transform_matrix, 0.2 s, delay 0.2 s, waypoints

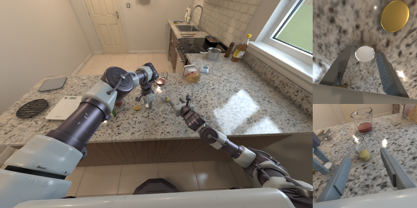R 605 -149 97, 92 23 -31, 24 -97 0, 64. L 638 36 15, 0 0 -100, 84 55 0, 54. Camera 135 -6 598, 66 -3 -75, -4 -100 0
right matrix: 0.299 0.244 0.923 0.605 0.074 -0.970 0.232 -0.149 0.951 -0.001 -0.308 0.097; gripper: 0.064
left matrix: -0.546 0.838 0.000 0.638 0.838 0.546 0.003 0.036 0.002 0.001 -1.000 0.015; gripper: 0.054

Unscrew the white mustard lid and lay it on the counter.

right matrix: 0.288 0.245 0.926 0.604 0.083 -0.969 0.231 -0.150 0.954 0.010 -0.299 0.101
left matrix: -0.542 0.837 0.077 0.644 0.838 0.545 -0.023 0.043 -0.061 0.052 -0.997 0.085
